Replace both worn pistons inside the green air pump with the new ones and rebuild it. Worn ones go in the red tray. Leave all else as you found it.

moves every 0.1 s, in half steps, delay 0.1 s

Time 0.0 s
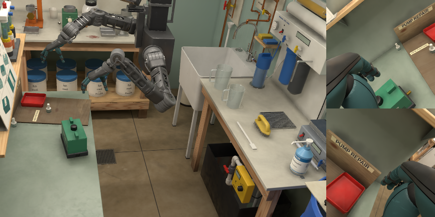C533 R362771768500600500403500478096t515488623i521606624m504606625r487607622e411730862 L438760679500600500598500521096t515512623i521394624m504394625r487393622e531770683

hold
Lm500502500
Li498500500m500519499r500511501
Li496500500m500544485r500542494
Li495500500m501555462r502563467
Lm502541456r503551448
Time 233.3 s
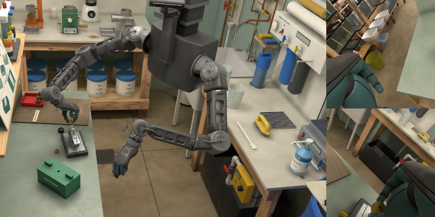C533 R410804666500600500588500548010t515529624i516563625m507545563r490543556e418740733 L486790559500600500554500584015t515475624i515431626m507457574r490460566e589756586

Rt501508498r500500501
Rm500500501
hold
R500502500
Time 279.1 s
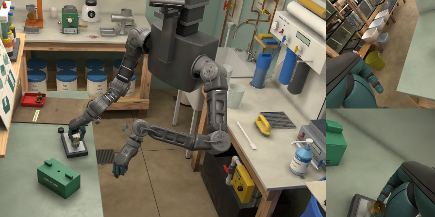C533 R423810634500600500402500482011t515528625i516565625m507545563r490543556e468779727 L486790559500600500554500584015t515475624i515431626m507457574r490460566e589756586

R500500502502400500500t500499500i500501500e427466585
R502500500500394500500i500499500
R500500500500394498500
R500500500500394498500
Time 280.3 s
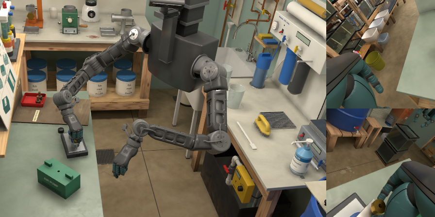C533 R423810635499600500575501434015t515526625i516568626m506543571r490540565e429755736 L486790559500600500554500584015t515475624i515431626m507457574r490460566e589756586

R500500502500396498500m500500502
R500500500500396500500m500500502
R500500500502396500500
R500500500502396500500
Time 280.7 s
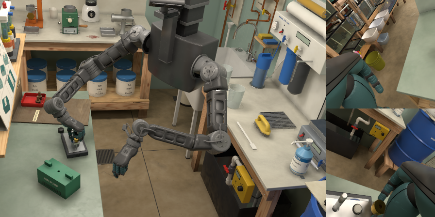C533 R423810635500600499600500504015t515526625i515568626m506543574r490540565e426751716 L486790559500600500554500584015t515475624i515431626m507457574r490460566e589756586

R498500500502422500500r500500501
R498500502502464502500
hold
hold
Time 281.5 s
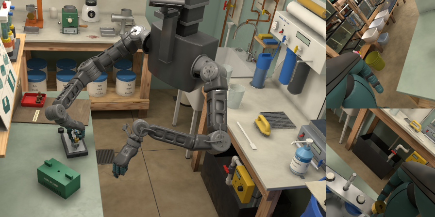C533 R423810635500600500588500547010t515529625i515566626m506543574r490540566e427747703 L486790559500600500554500584015t515475624i515431626m507457574r490460566e589756586

R500500500500512500500t500503499i500494498r500500499
R500502500500546500500t500508497i501489496m500500497r500500497
R500502500500582500500t501513496i502484495
R500500502500600502500t501513496i502486496m500500497r500500497
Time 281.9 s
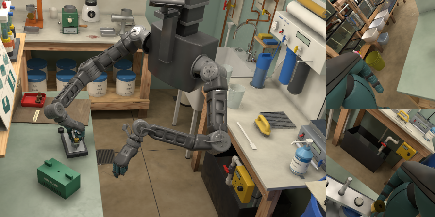C533 R423810635500600500597500525008t514530624i515564625m506543573r490540564e427748706 L486790559500600500554500584015t515475624i515431626m507457574r490460566e589756586

R498500500500604502500t503513496m500500497r500500497
R498500500498604500500m500500497r500500497e504520597
R498500500498604500500m500500497r500500497
R498500500498604502500t502513496m500500497r500500497
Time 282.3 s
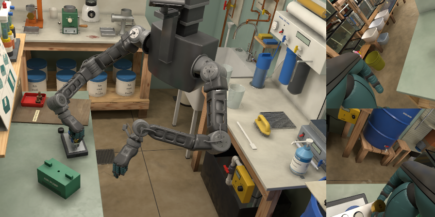C533 R423810635500600501587500451008t515531624i515564625m507544569r490540561e427754725 L486790559500600500554500584015t515475624i515431626m507457574r490460566e589756586

R500500498500602502500
R500500498498600502500m500500497r500501497
R500500498498600502500e548532555
R500500500498600500500m500500497e564548536
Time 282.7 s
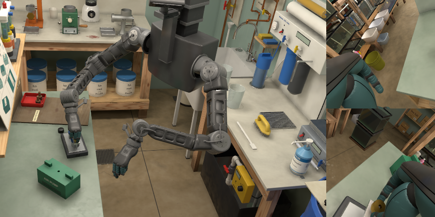C533 R423810635499600500530501405008t516530624i515563625m507544566r490541557e431756743 L486790559500600500554500584015t515475624i515431626m507457574r490460566e589756586

R500500498498600500500m500501498r500501499
R500498498500600502500
R500500498500602502500
R498500498500604502500
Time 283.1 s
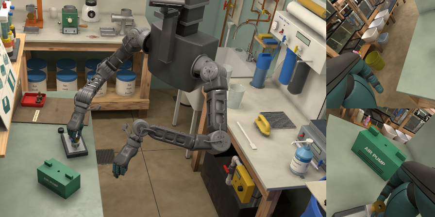C533 R423810635500600500457500410009t515530624i515563625m507544563r490542556e445767747 L486790559500600500554500584015t515475624i515431626m507457574r490460566e589756586

R498498498502604500500
R498498498502604500500
R500498500502602502500e563528411
R500498498502570502500
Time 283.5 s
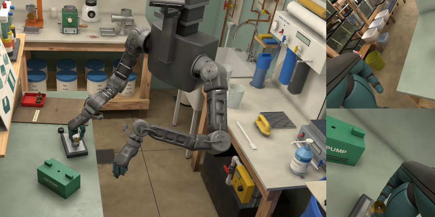C533 R423810635501600499407500464009t515530624i515563625m507545563r490542556e464778735 L486790559500600500554500584015t515475624i515431626m507457574r490460566e589756586

R500498498502530500500e506502471
R500498500502506500500
hold
hold
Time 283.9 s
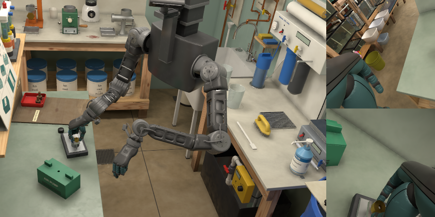C533 R423810635500600500401500486009t515530624i515563625m507545563r490542556e468779727 L486790559500600500554500584015t515475624i515431626m507457574r490460566e589756586

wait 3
R498496498
hold
hold
R500498500500498500500t502509498i501493498
R500498500500490500500t500502500i500499500
R498498500500456500500t500498500i500502500
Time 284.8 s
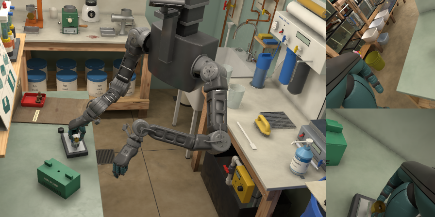C533 R423810635500600500401500485009t515530624i515563625m507545563r490542556e467779727 L486790559500600500554500584015t515475624i515431626m507457574r490460566e589756586

R498498500500418500500t500497500i500503500
R500500502500400498500
R500500502500396498500e415450576
R500500500500394498500
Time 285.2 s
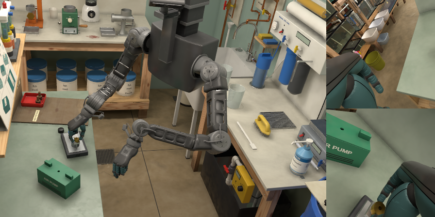C533 R423810634500600501421500439014t515526624i515566625m507545563r490542556e458775739 L486790559500600500554500584015t515475624i515431626m507457574r490460566e589756586

R500500502500396498500i500501500m500499504r500499504
R500502502498398498500
R498502502498400498500r500499503
R496500501501402496500e446460476
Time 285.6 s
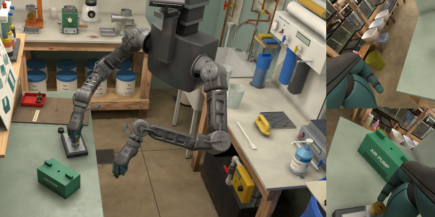C533 R423810634499600501485501401014t515526624i515567625m507544566r490541559e439762748 L486790559500600500554500584015t515475624i515431626m507457574r490460566e590756586

R498500502501400496500m500500502r500499502
R500500500500398498500r500499504
R500500500500398498500m500500502r500499505
R500500500500396498500m500500502r500500504
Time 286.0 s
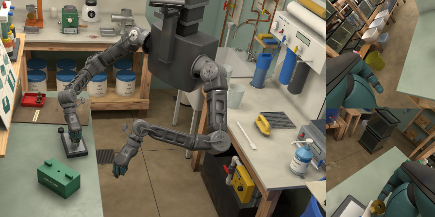C533 R423810635499600500556501417014t515526624i515568625m507543568r490540562e430755739 L486790559500600500554500584015t515475624i515431626m507457574r490460566e589756586

R500500500500396498500m500500502
R500500500500396498500m500500502
R500500500502396500500m499500502
R500500500502396500500m499500502
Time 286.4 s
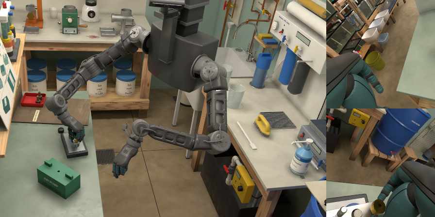C533 R423810635500600499598500479014t515526624i515568625m507543570r490540565e426752720 L486790559500600500554500584015t515475624i515431626m507457574r490460566e589756586

R498502502502398500500m500500502
R498500502502430500500m500500502
R500500500502472500500m500500502
Rm500501502
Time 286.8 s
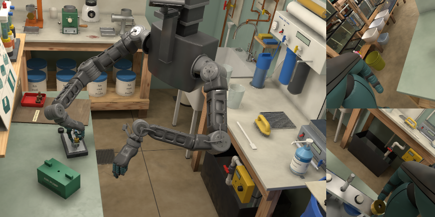C533 R423809634501600500589500545014t515526624i515568625m506543573r490540565e427747703 L486790559500600499554500584015t515475624i515431626m507457574r490460566e589756586

hold
R500500500500500502500
hold
Rt500505500i500495500r500500501
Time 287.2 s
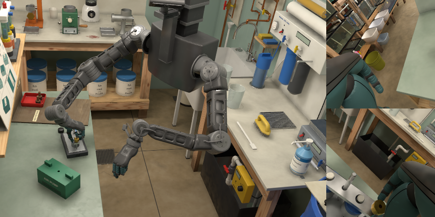C533 R423809635500600500588500547015t515526624i515568625m506544574r490540565e427747703 L486790559500600500554500584015t515475624i515431626m507457574r490460566e589756586

R500502500500502500500
R500500500500504500500t500505500i500499500
R500500500500504500500t500501499i500497499
R500500500500520500500t501506498i501491497m500500498r500500498
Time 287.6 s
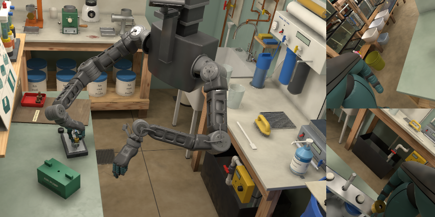C533 R423810635500600500589500546011t515529625i515566626m506544575r490540566e427747703 L486790559500600500554500584015t515475624i515431626m507457574r490460566e589756586

R500502500500558500500t501511497i502486496m500500497r500500497
R500502500500588500500t501514496i502485496m500500497
R498500500500600500500t502512497i502488497m500500497r500500497
R498500498498604502500t503513496i501487496m500500497r500500497e502522597
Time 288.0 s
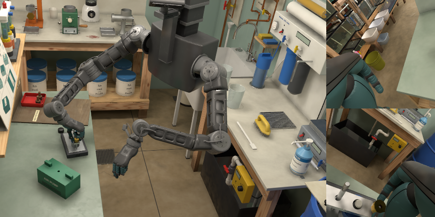C533 R423810635500600501599500510008t514531624i516564625m506544572r490540564e427750711 L486790559500600500554500584015t515475624i515431626m507457574r490460566e589756586

R498500498498604502500m500500497
R498500500498604502500m500500497r500500497
R498500498498604500500m500500497
R500500498498602500500m500500497r500501497
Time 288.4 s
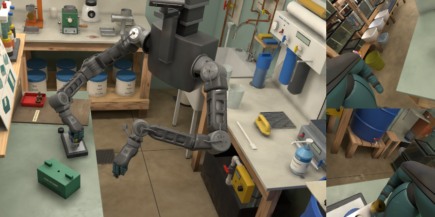C533 R423810635499600500578501438008t515531624i515564625m507544568r490540561e428755732 L486790559500600500554500584015t515475624i515431626m507457574r490460566e589756586

R500500498500600500500t501511497i502489497m500500497r500501497e531518566
R500500498500600502500t501513497i502488497m500500497e549536547
R500500498498600502500r500501498
R500500498498600502500t502514496m500501498e569552512
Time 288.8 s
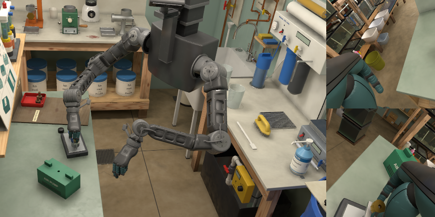C533 R423810635500600501515501401009t515530624i516563625m507544565r490541557e435759746 L486790559500600500554500584015t515475624i515431626m507457574r490460566e589756586

R498500498500600500500r500502499
R498500498500602500500
R498500498500604502500
R498500498502606502500
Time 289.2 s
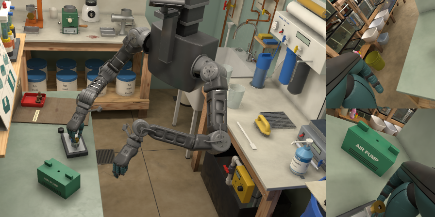C533 R423810635501600500444500417009t514530624i516563625m507545563r490543555e451771745 L486790559500600500554500584015t515475624i515431626m507457574r490460566e589756586

R498498498502606502500
R500498498502594502500e552522417
R500498498502556502500
R500498498502520500500
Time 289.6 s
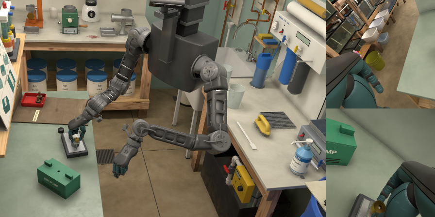C533 R423810635500600499403500477009t514530624i516563625m507545563r490543555e467779729 L486790559501600500554500584015t515475624i515431626m507457574r490460566e589756586

hold
Rt504512497i501491497
Rt504507499i500496499
Rt502504499i500498499
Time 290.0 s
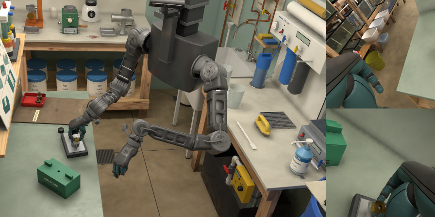C533 R423810635500600500401500486009t514530624i516563625m507545563r490543555e468780727 L486790559500600500554500584015t515475624i515431626m507457574r490460566e589756586

R498500498500498500500t500501500i500499500
R498500500500482500500t499499500i500501500
R498500500500442500500t499497500i500503500e458486555
R500500500500410500500
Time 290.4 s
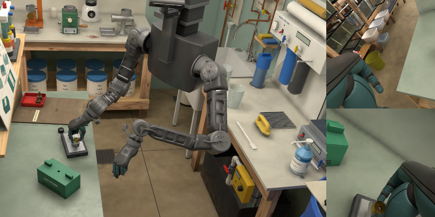C533 R423810634500600500402500481012t514528625i515565625m507545563r490543555e467779728 L486790559500600500554500584015t515475624i515431626m507457574r490460566e589756586

R500500502502398498500
R500502502500394498500
R500500500498394498500t501500500m500499504r500498503
R500500502498396498500m500499505r500499505
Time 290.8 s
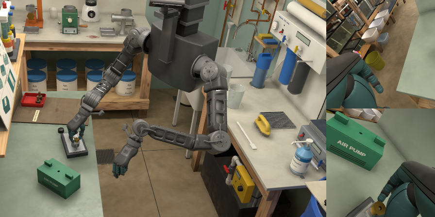C533 R423810634500600501438500421015t514526624i515567625m507545563r490543555e452772743 L486790559500600500554500584015t515475624i515431626m507457574r490460566e589756586

R498500502500398498500m500499505r500498505
R498500502500400498500m500500502
R498500502498404498500m500499503r500499503
R500500500498404498500m500499504r500499504
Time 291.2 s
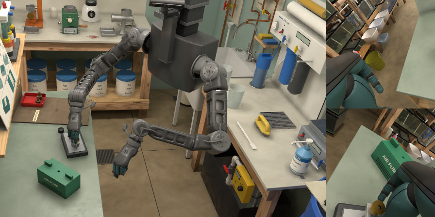C533 R423810634499600501509501400015t514526624i515568625m507544568r490541561e435759747 L486790559500600500554500584015t515475624i515431626m507457574r490460566e589756586

R500502500500402498500r500499504
R500500500500398498500
R500500500500396498500m499500502r500500502
R500500500500396498500
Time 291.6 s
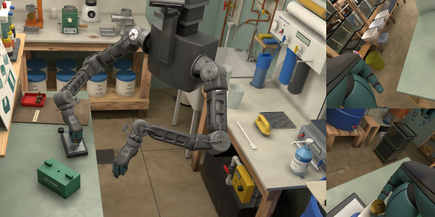C533 R423810635499600500573500432014t515526624i515568625m507543571r490540565e428754734 L486790559500600500554500584015t515475624i515431626m507457574r490460566e589756586

R500500500502396500500m500501502
R500500500502396500500
R500500500502396500500
R498500500502402500500
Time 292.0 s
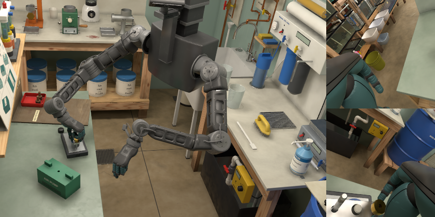C533 R423810635500600499600500502015t515526624i515568625m506543573r490540566e426750714 L486790559500600500554500584015t515475624i515431626m507457574r490460566e589756586

R498500500502438500500
hold
hold
R500500502
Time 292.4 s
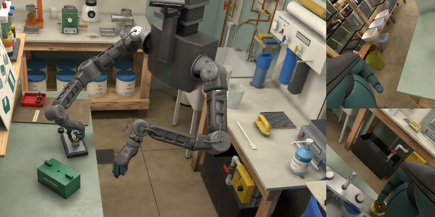C533 R423810634500600500588500547015t515526624i515568625m507544574r490540566e427747703 L486790559500600500554500584015t515475624i515431626m507457574r490460566e589756586

R500500500500500500500
hold
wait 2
Rt501506500i500495500
R500500500500502500500
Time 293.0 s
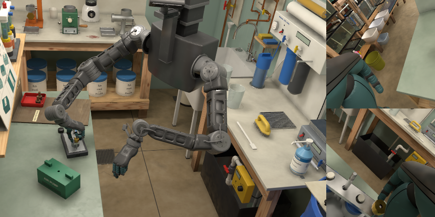C533 R423810635500600500588500547015t515526624i515568625m507544574r490540566e427747703 L486790559500600500554500584015t515475624i515431626m507457574r490460566e589756586

R500500500500504500500i499500500
R500500500500512500500t500503499i500496499
R500500500500546502500t501509497i502489497m500500498r500500498
R502500498500582502500t502515495i503482495m500500497r500500497
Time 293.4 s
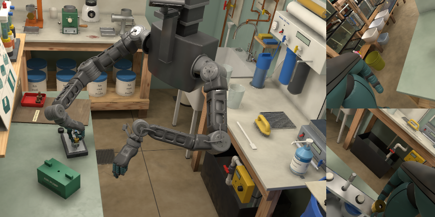C533 R423810635500600500590500543010t515530625i515567626m507544574r490540566e427747704 L486790559500600500554500584015t515475624i515431626m507457574r490460566e589756586

R500500500500600500500t501513496i502485495m500500497
R498500500498602500500t502515495i502485495m500500497r500500497
R498500500498604500500i502484495m500500497r500500497
R500500500500604502500t503515495m500500497e510514598
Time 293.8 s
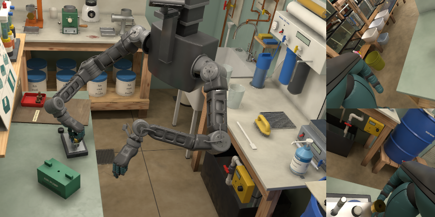C533 R423810635500600500597500477008t514531624i516564625m507544570r490540563e427753720 L486790559500600500554500584015t515475624i515431626m507457574r490460566e589756586

R500500498500604502500t502513496i501486496m500500497r500500497
R498500498498602500500t503512497i501488496m500500497
R498498498498600500500t502510497i501490497m500500497r500501497
R500498498498600502500i501491498m500500497e546532554
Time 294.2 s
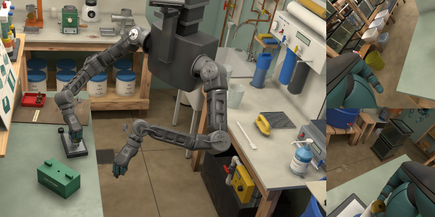C533 R423810635500600501554501416008t515530624i515564625m507544567r490540559e430755739 L486790559500600500554500584015t515475624i515431626m507457574r490460566e589756586

R500498498498600502500t501512497i501490497r500501498e562548535
R502500498498600500500t502511497i501491497m500501498r500501498
R500500498500600500500t503513497i502489497
R500498498500602502500t504515496i502488496r500501499
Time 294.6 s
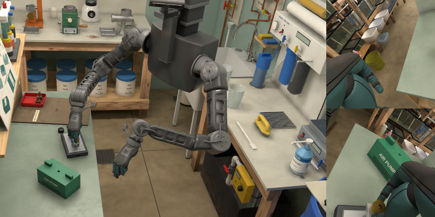C533 R423810635500600500484500401009t514530624i515563625m507544563r490542557e441763748 L486790559500600500554500584015t515475624i515431626m507457574r490460566e589756586

R501498496500604502500t503517495i502486496
R499500496500604500500
R499498496502604500500
R500498498502602502500t504516495e564530409
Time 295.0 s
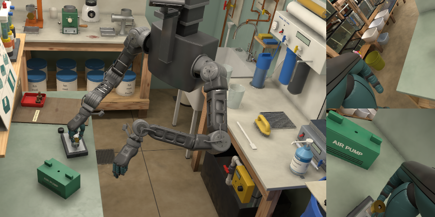C533 R423810635501600499420500439009t514530624i516563625m507545563r490543556e459776740 L486790559500600500554500584015t515475624i515431626m507457574r490460566e589756586

R500498498502570502500
R500498498502530502500e506502469
hold
Rt504515495i502488496r499501500
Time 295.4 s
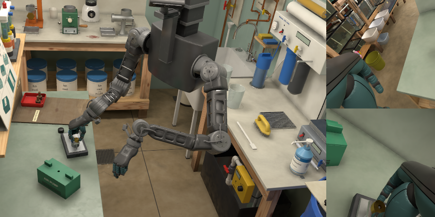C533 R423810635500600499401499486009t514530624i515563625m507545563r490543556e468780727 L486790559500600500554500584015t515475624i515431626m507457574r490460566e589756586

Rt504512496i501491497
Rt503508498i501494498
R498498498500498498500t501504499i500497499r501500500
R500498498500494498500t500499500i500501500r501499500
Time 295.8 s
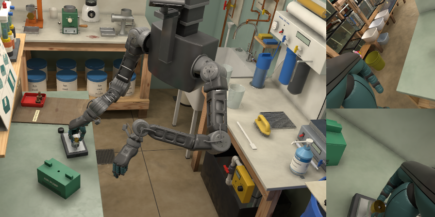C533 R423810635499600500401499486009t515530624i515564625m507545563r489543556e467779727 L486790559500600500554500584015t515475624i515431626m507457574r490460566e589756586

R500498498500462500500t500498500i500502500
R500500498500424500500t500498500i500502500
R500502502500402500500
R500502502500396498500e416452579
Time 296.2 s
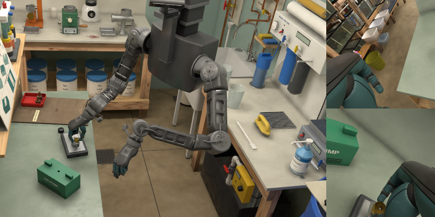C533 R423810634500600500409500459013t515527624i515566625m507545563r490543556e462778734 L486790559500600500554500584015t515475624i515431626m507457574r490460566e589756586

R500500502500394498500
R498500502500396498500t500499500m500499504r500499503
R500502502500400498500i500501500m500499505r500499505
R498500500500402498500r500499504
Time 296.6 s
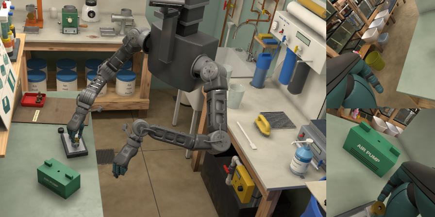C533 R423810634499600501463500407014t515526624i515566625m507544563r490542556e444766747 L486790559500600500554500584015t515475624i515431626m507457574r490460566e590756586

R498500502498404498500m500499503r500499504e444456482
R498500502499406496500m500499503r500499504
R500502500501404496500m500499504r500499504
R500500500500400498500r500500503
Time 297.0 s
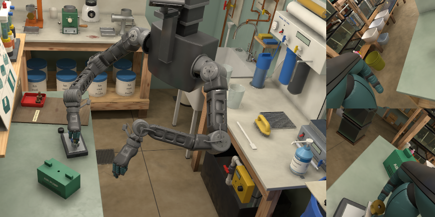C533 R423810635499600500533500406014t515526624i515567625m507543569r490541562e432756744 L486790559500600500554500584015t515475624i515431626m507457574r490460566e589756586

R500500500500396498500r500500502
R500500500500396498500m499500502
R500500500500396500500r500500501
R500500500502396500500
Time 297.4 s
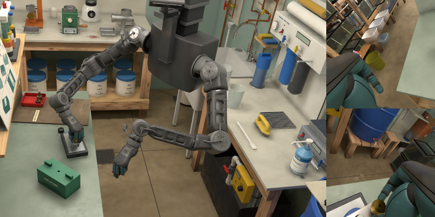C533 R423810635500600500589500454014t515526624i515568625m507542572r490540565e427753727 L486790559500600500554500584015t515475624i515431626m507457574r490460566e589756586

R500500500502396500500m500501501
R500500500502396500500m500501501
R500500502502414500500
R498500500502456500500m500501501
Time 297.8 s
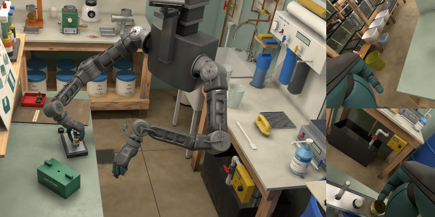C533 R423810635500600499596500529014t515526624i515568625m506543573r490540566e427748707 L486790559500600500554500584015t515475624i515431626m507457574r490460566e589756586

R498500502502488500500
hold
hold
hold
